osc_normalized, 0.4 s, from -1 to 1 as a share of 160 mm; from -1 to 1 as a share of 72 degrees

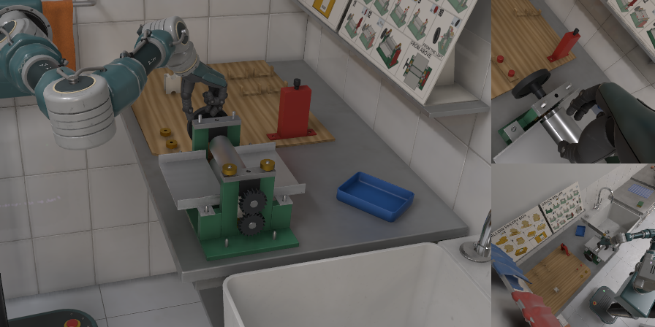R 407 -202 1067, -1 3 -100, 95 33 -1, 38, tips 15 20 124, 24 73 125, 6 73 125, -10 40 66, -21 39 60. Base. Camera -12 -1479 1739, 33 79 -51, 93 -35 6

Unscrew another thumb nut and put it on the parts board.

[0.005, -0.370, 0.000, -0.006, 0.003, -0.560, 0.20, 0.000, 0.000, 0.000, 0.000, 0.000, 0.000, 0.000, 0.000, 0.000, 0.000, 0.000, 0.000, 0.000, 0.000, 0.000, 0.000, 0.000, 0.000]
